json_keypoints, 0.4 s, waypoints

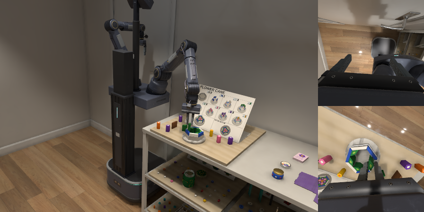R -144 -625 126, 1 0 -100, -49 87 0, 17. L 268 267 400, 0 0 -100, 0 -100 0, 110. Base. Camera -1333 -1413 776, 70 62 -36, 67 -74 4
{"right": {"points": [-144.4, -625.7, 245.8, -134.7, -641.4, 125.8, -152.8, -609.5, 125.8]}, "left": {"points": [268.1, 266.6, 520.3, 268.5, 201.9, 400.1, 268.5, 331.9, 400.4]}, "base": [0.0, 0.0, 0.000]}

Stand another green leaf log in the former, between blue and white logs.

{"right": {"points": [-139.2, -631.5, 210.8, -135.0, -639.6, 90.0, -151.0, -611.2, 92.0]}, "left": {"points": [268.1, 266.1, 520.4, 268.5, 201.4, 400.2, 268.6, 331.4, 400.6]}, "base": [0.2, 0.0, 0.000]}
